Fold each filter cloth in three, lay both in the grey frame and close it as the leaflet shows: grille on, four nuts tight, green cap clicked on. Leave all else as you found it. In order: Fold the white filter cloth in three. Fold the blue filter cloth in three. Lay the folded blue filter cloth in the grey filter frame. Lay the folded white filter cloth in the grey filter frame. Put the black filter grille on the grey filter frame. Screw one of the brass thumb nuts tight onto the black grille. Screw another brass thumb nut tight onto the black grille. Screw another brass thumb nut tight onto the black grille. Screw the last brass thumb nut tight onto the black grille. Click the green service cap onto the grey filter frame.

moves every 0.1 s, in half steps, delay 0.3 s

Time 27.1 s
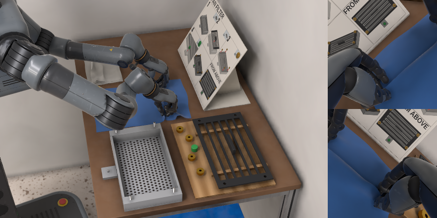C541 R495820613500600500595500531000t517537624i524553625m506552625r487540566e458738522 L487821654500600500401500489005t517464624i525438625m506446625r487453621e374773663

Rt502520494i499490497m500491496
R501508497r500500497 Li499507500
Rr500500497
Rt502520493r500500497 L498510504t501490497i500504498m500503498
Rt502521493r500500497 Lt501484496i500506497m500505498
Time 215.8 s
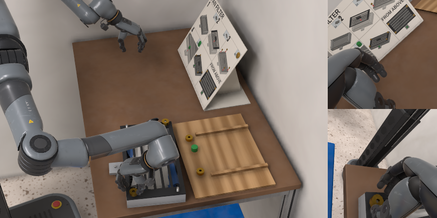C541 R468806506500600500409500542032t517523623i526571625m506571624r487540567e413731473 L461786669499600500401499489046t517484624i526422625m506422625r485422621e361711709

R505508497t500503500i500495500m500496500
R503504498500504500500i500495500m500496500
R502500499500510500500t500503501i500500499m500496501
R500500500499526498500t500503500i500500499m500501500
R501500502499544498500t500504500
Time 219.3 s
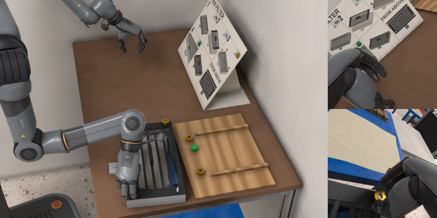C541 R468809507501600500473501404016t518531623i525565625m506562624r486543556e387783535 L462786669499600500401499489046t517484624i526422625m506422625r485422621e360711709

R497492502498494501500t501513496i499493498m500494498
R497490502500486500500t500499500i500501500m500501500
R498486501500468500500
R498482501499446498500t499499500i500501500m500501500
R500482500499420498500t500499500i500501500m500501500e432492439
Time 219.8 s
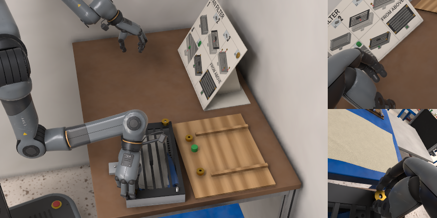C541 R468809507500600500472500404017t518530623i525565625m506562624r486543556e388782536 L462786669499600500401499489046t517484624i526422625m506422625r485422621e361711709

R503488501500398500500t500496500i500504500m500504500r500499502e414480407
R503494501500388500500t500493500i501506500m500507500r500499505e409464394
R501498502500386500500t499494500i500503500m500506500r500499505
R499500503500384500500m500504500r500499505
R499500503500384500500r500499505e440422389
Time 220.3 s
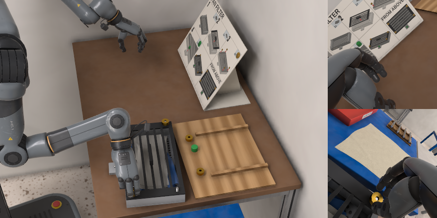C541 R468805506500600500529500404023t518528623i525568625m506565625r486543557e373781523 L461786669499600500401499489046t517484624i526422625m506422625r485422621e361711709

R500500504502384499500r500499504
R499500503503386501500r500499503
R498502501503392501500
R500502500502398499500
R500502500502402499500e563384412
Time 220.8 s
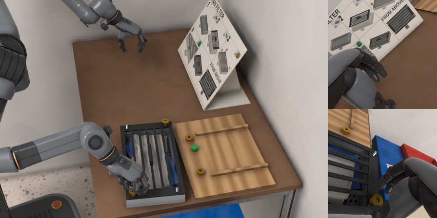C541 R468805506500600499598500479033t517522623i526571625m506571625r487541565e356763494 L461786669499600500401499489046t517484624i526422625m506422625r485422621e361711709

R499502498501406502500e575410439
R501500497501406502500
R503498498503398501500e587484484
R503498498503388501500
R503498501503384501500
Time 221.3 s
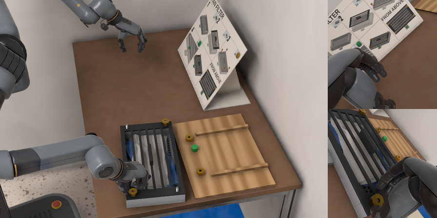C541 R468805506500600499574501567033t517522623i526571625m506571625r487540566e368734468 L461786669499600500401499489046t517484624i526422625m506422625r485422621e361711709

R503498498501386502500
R503498498499386503500
R502498499499384503500e604486520
R502502496499386503500
R501506494500390500500
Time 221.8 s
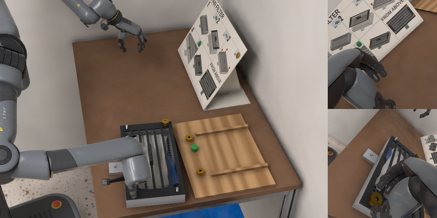C541 R469805506501600500483500598033t517522623i526571625m506571625r487540566e393733468 L462786669499600500401499489046t517484624i526422625m506422625r485422621e361711709

R501504497500428500500
hold
R499500498498496501500
R499500498
Rt500502500i500497500m500498500
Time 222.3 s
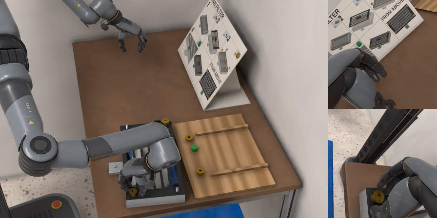C541 R470806506501600501410500544033t517522623i526571625m506571625r487540566e414732473 L462786669499600500401499489046t517484624i526422625m506422625r485422621e361711709

R498504501t500504500i499495500m500495500
R498510501t500504500i499495500
R498510501t500504500i500499500m500495500
R500506500t500503500m500495500
R500504500500506500500t500503501m500501500
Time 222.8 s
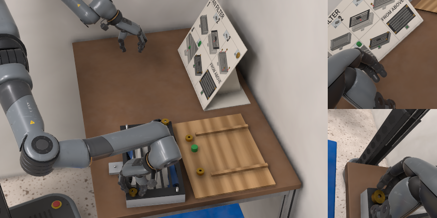C541 R470806506500600500409500542029t517523623i525569625m506569625r487540566e414732474 L462786669499600500401499489046t517484624i526422625m506422625r485422621e361711709

R500502500500514500500t500503501m500501500
R500500500500530500500t500504500e488492491
R498500501500546500500t500506500
R498500501500570500500t500502500i500498500m500499500
R497500502500592500500t501513496i499493498m500494498r500500499
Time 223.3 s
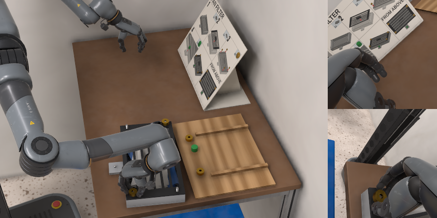C541 R469808506500600500411500546023t517528624i525568625m506567625r487540566e413733474 L462786669499600500401499489046t517484624i526422625m506422625r485422621e361711709

R494500501502602499500t503526490i499487496m500488495r500500497
R495500503502604499500t505535484i499483494m500485493
R493498504503606501500r500500497e408490481
R493498507502606499500t508534485i499483495m500488495r500500497
R494496509500602500500r500500497
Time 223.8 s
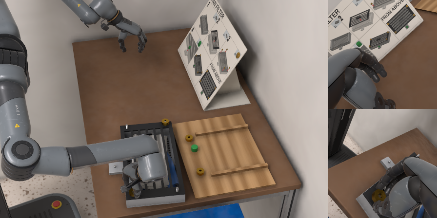C541 R470808506500600499462501593017t515531624i525566624m506563624r487540565e400731469 L462786669499600500401499489046t517484624i526422625m506422625r485422621e361711709

R494498509500598500500t510533485r500500497e419486498
R495498510502584499500r500500497e426512510
R495496510503566498500e437526516
R496496512502554499500t510534484i499483494r500501498e449534520
R498496513500552500500
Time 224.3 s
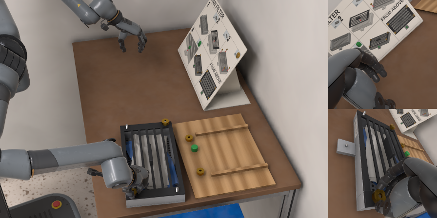C541 R469808505499600499554501584014t513532623i525566625m506561623r487540560e378728465 L462786669499600500401499489046t517484624i526422625m506422625r485422621e361711709

R498494513499564498500
R500494514501580497500t510533485i498482494r500501499
R501494513501592497500
R503492512501598497500
R503492512499604498500
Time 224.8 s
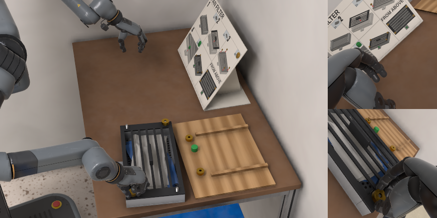C541 R468809505499600499592501540014t514533623i525566625m506561623r487541558e363739472 L462786669499600500401499489046t517484624i526422625m506422625r485422621e361711709

R505492511499604498500
R506492510500604500500e550576596
R506492510502604499500e571556564
R505492508500604500500e585542539
R504492507500606500500e594538552
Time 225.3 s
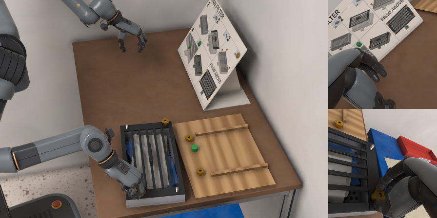C541 R467809505500600500587500451015t515533623i525566625m506560623r487542557e357768502 L461786669499600500401499489046t517484624i526422625m506422625r485422621e361711709

R503492505499604498500e594536576
R504490502499602498500e595530611
R502492499498584501500t508533485i498480493m500491496r500501499e582520628 L500500500
R498494501499542503500e546506582
R497492499498512501500t507533484m500495497
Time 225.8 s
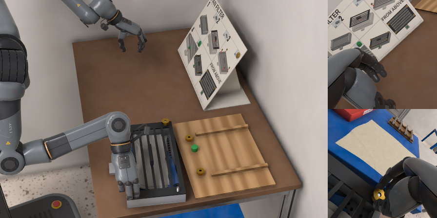C541 R467809507501600501509501400014t517533623i525567625m506560623r487542557e377780519 L461786669499600500401499489046t517484624i526422625m506422625r485422621e360711709

hold
Rt505532485i498478492m500496498 L498498497
R496492498500498500500t502519493i499487496m500498499
R496490498500492500500t500502500i500499500m500500501
R498488497500476500500t500499500i500501500m500501500
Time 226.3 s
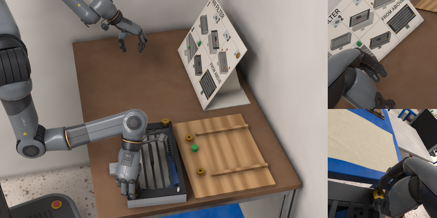C541 R468809508500600500471500404012t519533623i525568625m506556622r486543556e388783537 L462786669499600500401499489046t517484624i526422625m506422625r485422621e361711709

R498484497499454498500t500499500i500502500m500502500
R500484500499430498500t500499499i500502500m500503500 L496498500
R501488502500406500500t500498499i500503500m500504500e419482416
R501492502500390500500t499491500i501506500m500510502r500498504e407468393
R499496503500386500500i500504499m500511502r500499505e409454394
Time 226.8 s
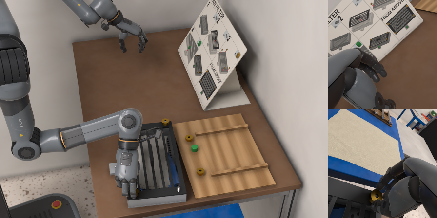C541 R467807507501600500489500401016t519531624i526569625m506557622r486543556e383782533 L462786669499600500401499489046t517484624i526422625m506422625r485422621e361711709

R499498503500384500500i500501499r500499505 L498498501
R500500504500386500500t499497500i500497500m500504501r500499506
R500500504502386499500t499499500m500502501r500499505e454412387
R498500501502386499500r500499504 L502500499
R499502498503390501500
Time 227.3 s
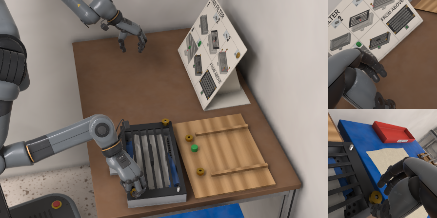C541 R468805506500600499576500435032t518523624i526574625m506569624r487542561e361773508 L462786669499600500401499489046t517484624i526422625m506422625r485422621e361711709

R499502498503396501500r500500501
R500500500502402499500e557380406
R500500500502406499500e571402432
R502500499503408501500
R502500499501402502500e583474479
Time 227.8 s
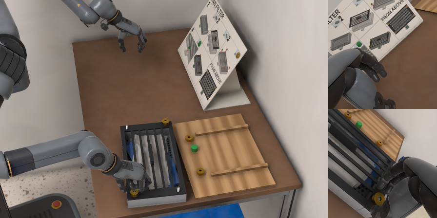C541 R468805506499600499595501532033t517522624i526571625m506571625r487540566e360745476 L461786669499600500401499489046t517484624i526422625m506422625r485422621e361711709

R502498499501392502500
R503498498503386501500
R503498498503386501500
R502498499501386502500
R502498499501386502500e606492519
